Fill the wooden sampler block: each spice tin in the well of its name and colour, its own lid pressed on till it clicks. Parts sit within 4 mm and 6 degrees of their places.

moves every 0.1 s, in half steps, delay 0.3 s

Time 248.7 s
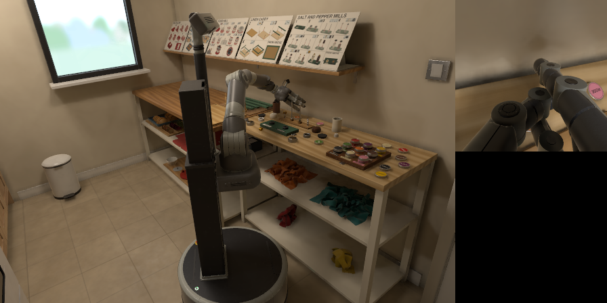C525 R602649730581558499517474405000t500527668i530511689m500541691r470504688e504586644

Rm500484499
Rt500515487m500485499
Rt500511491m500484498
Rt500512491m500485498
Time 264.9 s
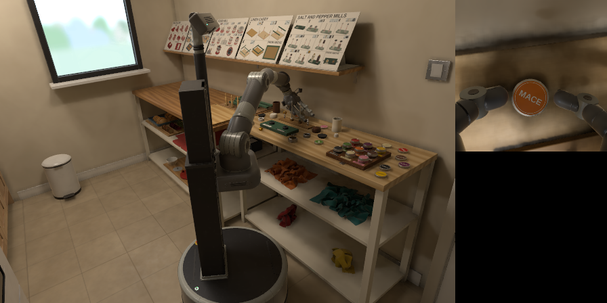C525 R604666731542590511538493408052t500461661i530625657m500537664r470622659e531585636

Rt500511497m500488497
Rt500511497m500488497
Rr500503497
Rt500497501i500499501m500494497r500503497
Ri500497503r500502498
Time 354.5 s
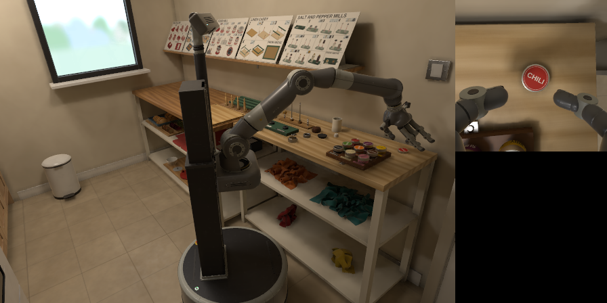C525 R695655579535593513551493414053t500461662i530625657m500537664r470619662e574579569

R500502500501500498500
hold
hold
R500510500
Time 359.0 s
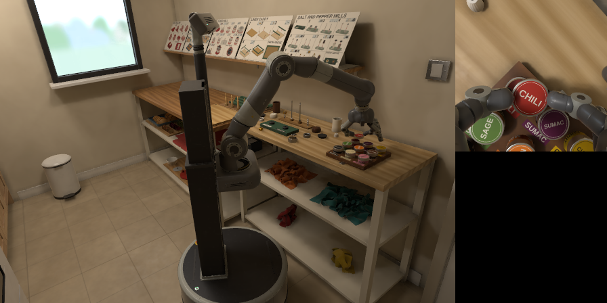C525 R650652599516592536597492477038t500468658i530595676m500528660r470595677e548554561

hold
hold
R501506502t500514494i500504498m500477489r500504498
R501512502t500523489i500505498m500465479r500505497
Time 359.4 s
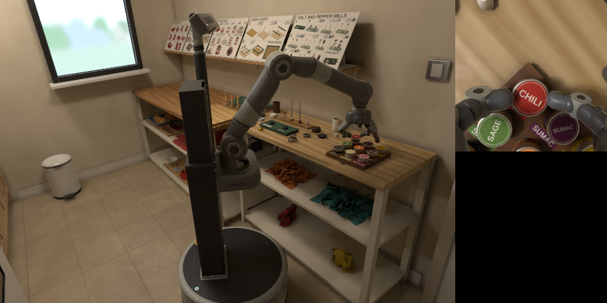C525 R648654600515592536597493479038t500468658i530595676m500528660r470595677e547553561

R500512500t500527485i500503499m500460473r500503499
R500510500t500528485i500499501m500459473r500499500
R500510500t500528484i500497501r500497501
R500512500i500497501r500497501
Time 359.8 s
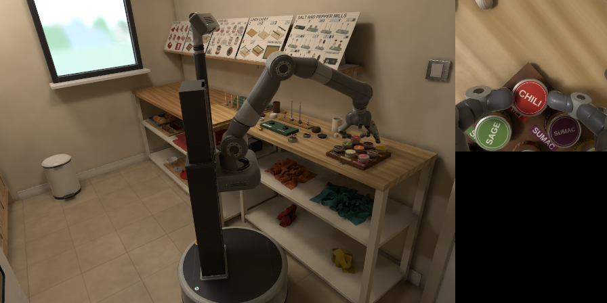C525 R648655600514592536597493479037t500467659i530598675m500528660r470598675e547554561

R500516500r500498501
R501522502
R501530504
R501536504
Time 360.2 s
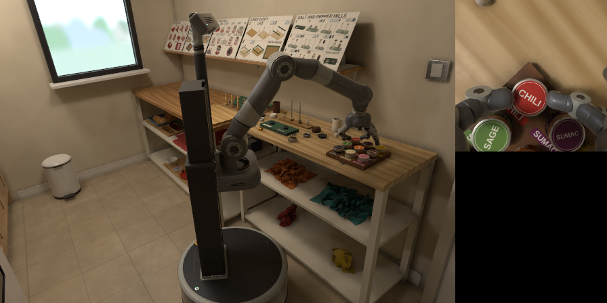C525 R648657600514592537597493479037t500468659i530595676m500528661r470596676e548554561

R501538504
R501536504499498502500
R501528504
R501518502
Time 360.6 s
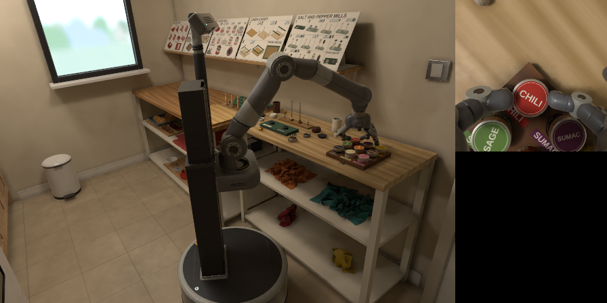C525 R648658600515592537597492478038t500468657i530595676m500529660r470595676e549554561

R500510500
R500504500
R500504500
R499504498
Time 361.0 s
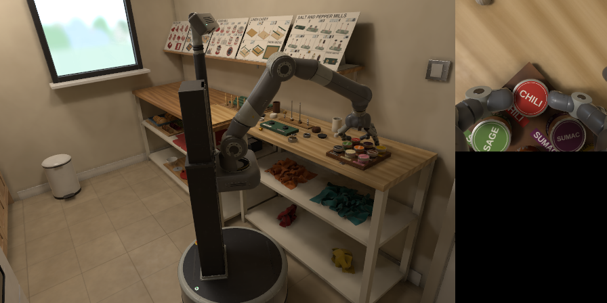C525 R648658600514592536598493479037t500468658i530595676m500529661r470595676e549555561

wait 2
Rt500515494m500476489
Rt500500499m500499500
Rt500498500m500501500
Rt500497500m500503500
Rt500496500m500504500
Rt500493502i500508496m500509503r500509496
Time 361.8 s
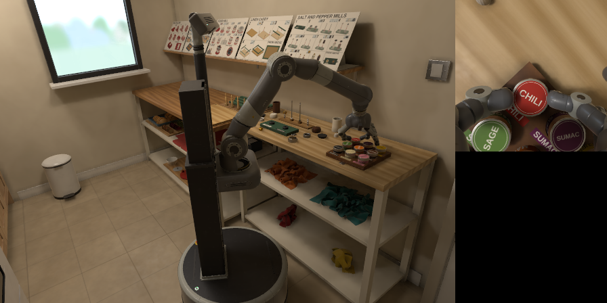C525 R648658600514592536598493479037t500468658i530595676m500529661r470595676e549555561

Rt500491508i500516491m500515511r500519490
R500498500t500493510i500517490m500510510r500522486
Ri500516490m500504505r500518487
R501498502i500512492m500498501r500511491
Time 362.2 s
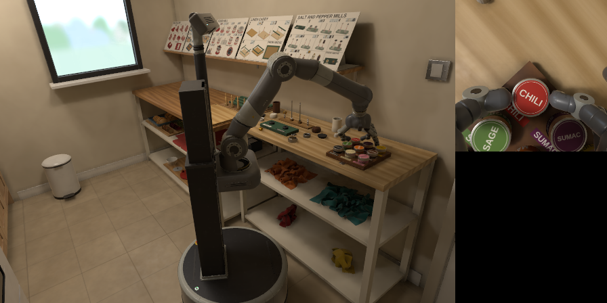C525 R648659600514592536598493479046t500464658i530597675m500533662r470597676e549555561

Ri500510492r500507494
R500500500i500507494m500499500r500504496
Rr500503498
Rt500500499
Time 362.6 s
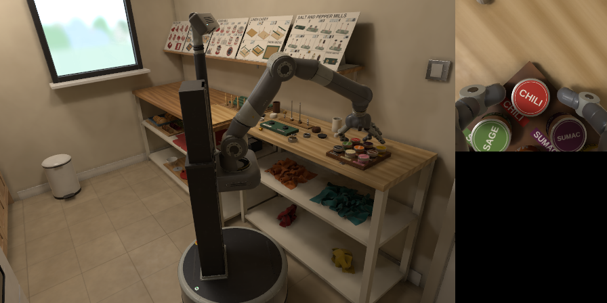C525 R648658600514592536598493479062t500457669i530619662m500542671r470621660e549555561

hold
hold
R499494498
R499486498
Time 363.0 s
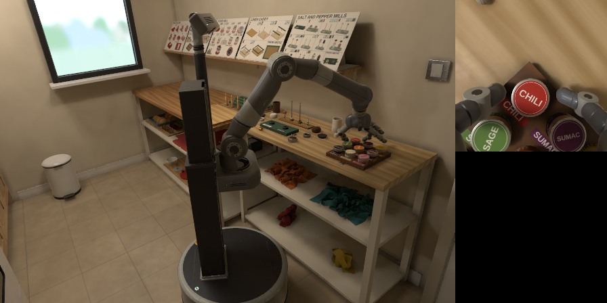C525 R648658600514592536598493479062t500457669i530624657m500542671r470625657e549555561

R500476500500502500500
R500466500502504501500
R500452500504508501500
R500438500506512500500
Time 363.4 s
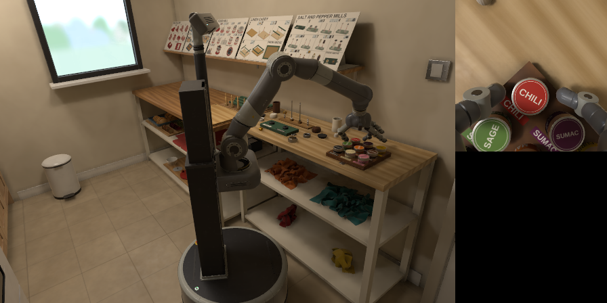C525 R648656600514592536598493479062t500457668i530624657m500542671r470625657e547554561

R497424497509516501500
R492416488511518501500
R483420472513520500500
R471434452513522500500
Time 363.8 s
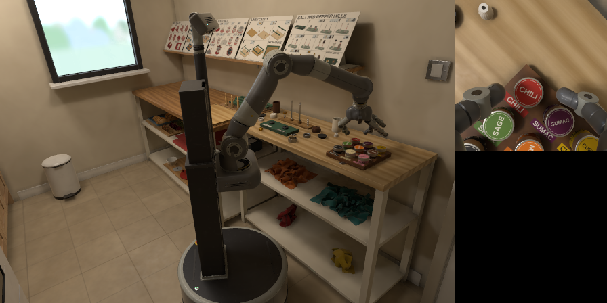C525 R648644600517591539596495471062t500457668i530624657m500542671r470625657e542551561

R464454442511520501500
R462476438508514500500
R467492447506510500500
R475500459504506501500
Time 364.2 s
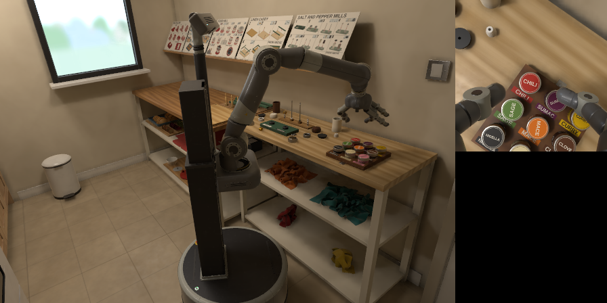C525 R643628592523587543590498456062t500457668i530624657m500542671r470625657e529545559

R486502475502504501500
R495500491
R499500498500500500500
hold
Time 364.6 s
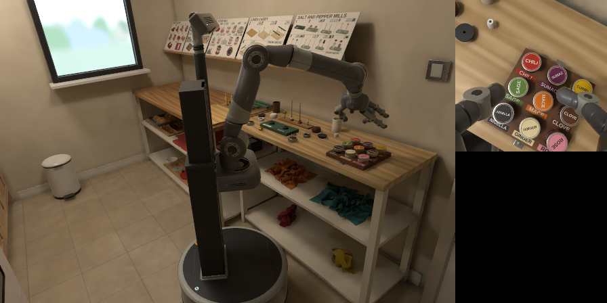C525 R637626582527585545586500449062t500457668i530624657m500542671r470625657e522543558

hold
hold
hold
hold
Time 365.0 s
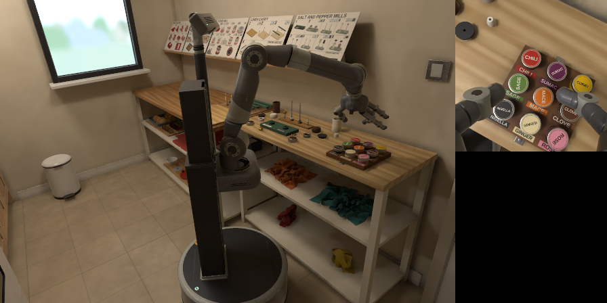C525 R636626581527585545586500449062t500457668i530624657m500542671r470625657e522543558

hold
hold
hold
hold
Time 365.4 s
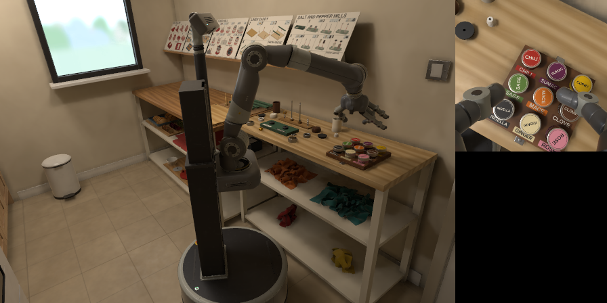C525 R636626581527585545586500449062t500457668i530624657m500542671r470625657e522543558

hold
hold
hold
hold
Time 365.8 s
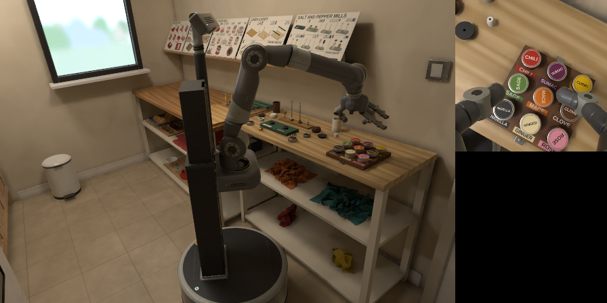C525 R636626581527585545586500449062t500457668i530624657m500542671r470625657e522543558

done
